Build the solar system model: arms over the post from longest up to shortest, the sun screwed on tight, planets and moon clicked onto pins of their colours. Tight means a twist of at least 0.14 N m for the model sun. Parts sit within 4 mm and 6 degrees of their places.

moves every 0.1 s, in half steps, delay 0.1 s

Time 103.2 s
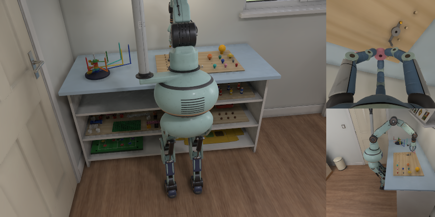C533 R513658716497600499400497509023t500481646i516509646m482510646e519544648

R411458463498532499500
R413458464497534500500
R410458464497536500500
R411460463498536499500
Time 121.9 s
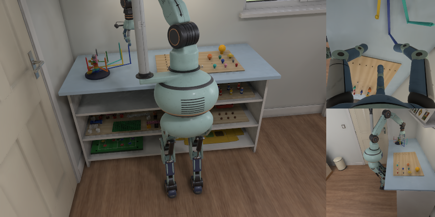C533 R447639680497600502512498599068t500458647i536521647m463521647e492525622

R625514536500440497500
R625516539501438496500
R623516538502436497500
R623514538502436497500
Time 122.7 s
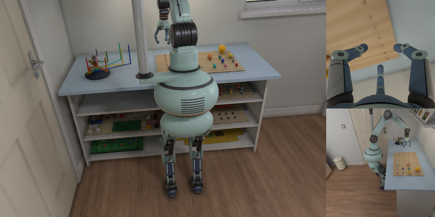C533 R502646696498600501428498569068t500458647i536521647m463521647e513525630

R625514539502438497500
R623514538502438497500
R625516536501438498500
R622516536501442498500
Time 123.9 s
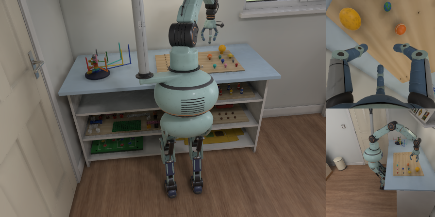C533 R583655720499600500411499454068t500458647i536521647m463521647e552553649

R592514527501476498500
R568514519501482498500
R538516513501490498500
R520520507
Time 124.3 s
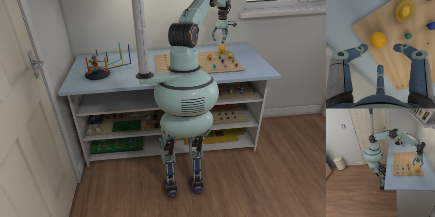C533 R604658726499600500422499437068t500458647i536521647m463521647e563572653

R505514504
R500506503
hold
hold
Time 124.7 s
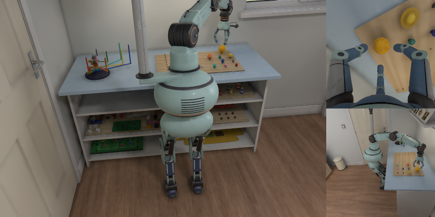C533 R606661727500600500423500436068t500458647i536521647m463521647e565577653

R500512497
R500528497
R500540497
R500546497
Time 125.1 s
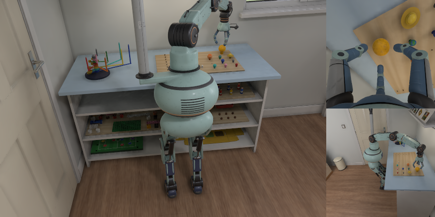C533 R606664726500600500423500436068t500458647i536521647m463521647e565578653

R500540497
R500526500
R500512500
hold
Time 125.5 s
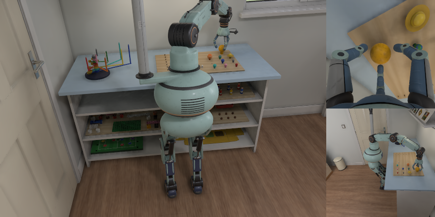C533 R606672726500600500423500436068t500458647i536521647m463521647e565582654

hold
Rt500506500i496497500m505498500
hold
Rt500506500i496497500m505498500
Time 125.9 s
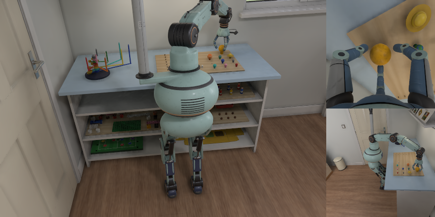C533 R606673726500600500423500436063t500461647i535520647m465520647e565582654

Rt500506500i496498500m505497500
Rt500506500i496498500m505497500
Rt500506500i496498500m505497500
Rt500506500i496498500m505497500
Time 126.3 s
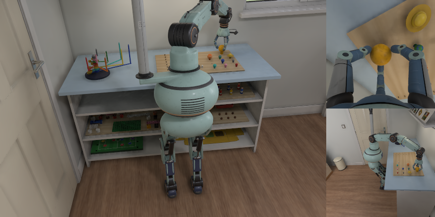C533 R606673726500600500423500436051t500468647i530517647m471517647e565582654

Rt500501499i496498500m501499499
Rt500506498i495497499m506496498
Rt500514495i485491494m516490493
Rt500522491i476486488m526485487
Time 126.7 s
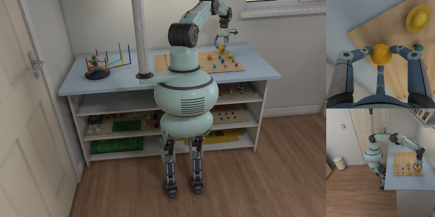C533 R606673726500600500423500436047t500470647i528516647m472516647e565582654

Rt500524490i473484486m528484486
Rt500523490
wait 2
R500484500
R498468499
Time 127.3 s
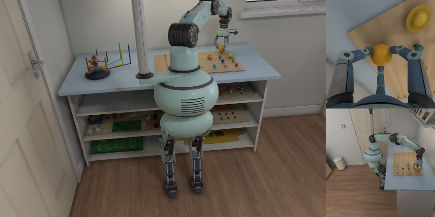C533 R606673726500600500423500436044t500471646i527516646m474516646e565582654

R494464498
R486466495500498500500
R465470490500496500500
R444476482500492500500
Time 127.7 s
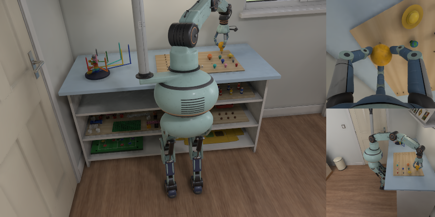C533 R605666725500600500423500436044t500471646i527516646m474516646e564576653

R420476474500490500500
R403472470500486500500
R397470468498484499500
R399472466497484500500
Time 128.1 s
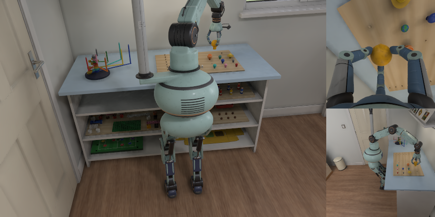C533 R586660720500600501430501429044t500471646i527516646m474516646e551553649

R396472466499482502500
R399472466499480502500
R400472467499480502500
R399474469499480502500
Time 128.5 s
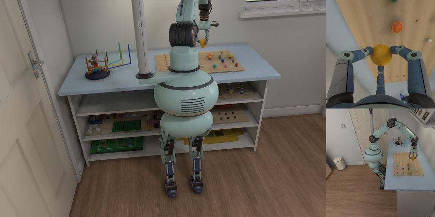C533 R566654713500600500439501421044t500471646i527516646m474516646e542542645

R399474469499478502500
R399472469499476502500
R400470467499476502500
R399472466500476500500
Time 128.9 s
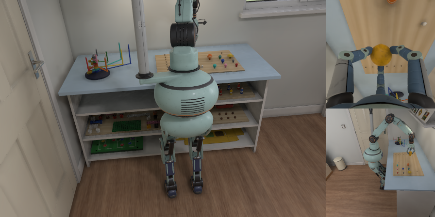C533 R544648706500600500453500412044t500471646i527516646m474516646e531532638

R400474467500476500500
R399474469499474502500
R399472469499474502500
R397474468499474502500
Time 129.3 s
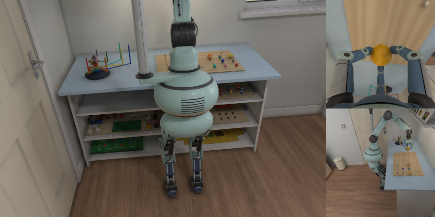C533 R522642699500600501470501405044t500471646i527516646m474516646e521525631

R399476466499474502500
R397478468499474502500
R396478466499472502500
R397482468500472500500
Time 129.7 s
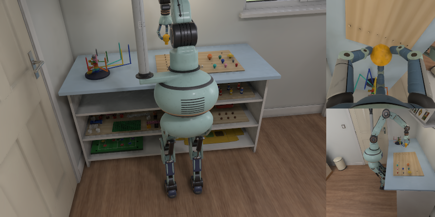C533 R499637691500600500490500401044t500471646i527516646m474516646e513520624

R396482466500474500500
R397484468499474502500
R399486469499474502500
R397488468499474502500
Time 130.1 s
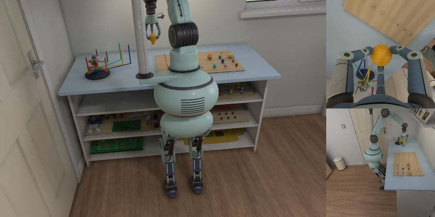C533 R477633684501600500511500401044t500471646i527516646m474516646e505519619

R396488466499474502500
R397488468499476502500
R397490468499476502500
R396490466499476502500
